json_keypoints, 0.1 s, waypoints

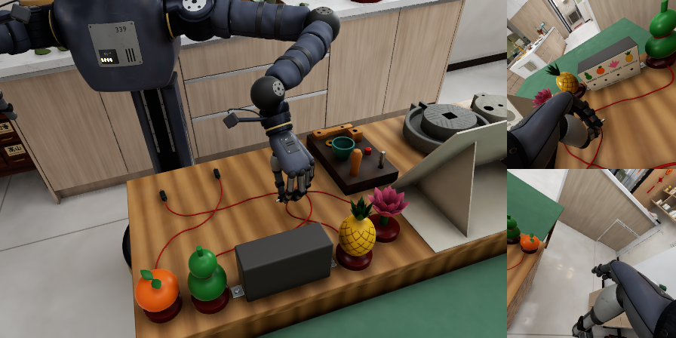R 558 -88 298, 0 0 -100, 100 0 0, 96, tips 15 -12 123, 21 106 124, 4 106 125, -13 107 122, -28 104 102. L 507 424 62, 5 -8 -100, -85 -53 0, 8, tips 16 -35 124, 22 -58 125, 3 -58 125, -12 -52 122, -27 -54 110. Base. Camera 1112 387 629, -78 -4 -63, 1 100 -7
{"right": {"points": [557.9, -87.6, 418.5, 500.0, -87.7, 298.5, 616.0, -87.7, 298.5], "thumb": [14.9, -12.0, 123.1], "index": [21.1, 105.6, 124.2], "middle": [3.9, 106.3, 125.3], "ring": [-12.5, 106.7, 121.6], "little": [-28.2, 104.4, 102.2]}, "left": {"points": [501.6, 433.6, 181.4, 495.4, 416.4, 62.0, 518.9, 431.1, 61.8], "thumb": [15.5, -34.9, 123.8], "index": [21.5, -57.7, 125.4], "middle": [3.2, -57.5, 125.1], "ring": [-12.4, -51.7, 121.8], "little": [-27.2, -53.6, 109.5]}, "base": [0.0, 0.0, 0.000]}

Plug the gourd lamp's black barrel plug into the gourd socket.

{"right": {"points": [558.8, -88.3, 418.6, 500.8, -88.3, 298.6, 616.8, -88.3, 298.6]}, "left": {"points": [522.7, 433.6, 177.4, 525.4, 419.4, 57.9, 536.9, 435.7, 57.9], "thumb": [17.3, -53.2, 116.5], "index": [20.6, -46.1, 121.1], "middle": [3.9, -50.4, 122.0], "ring": [-12.4, -51.6, 121.9]}, "base": [0.3, 0.0, 0.000]}
